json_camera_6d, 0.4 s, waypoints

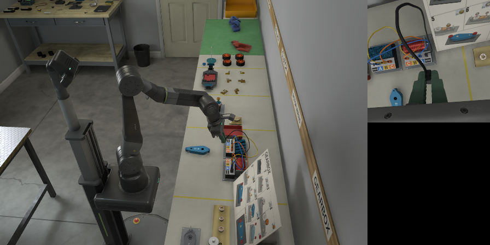R 196 82 1517, 38 70 61, -20 71 -68, 8. Base. Camera 1350, -5 -77 -63
{"arm": {"position": [0.196, 0.082, 1.517], "rotation": [0.903, -0.131, -0.408, -0.204, 0.707, -0.677], "gripper": 0.008}, "base": [0.000, 0.000, 0.000]}

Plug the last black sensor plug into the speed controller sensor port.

{"arm": {"position": [0.274, 0.014, 1.620], "rotation": [0.866, -0.250, -0.433, -0.147, 0.701, -0.698], "gripper": 0.000}, "base": [0.000, 0.000, 0.000]}
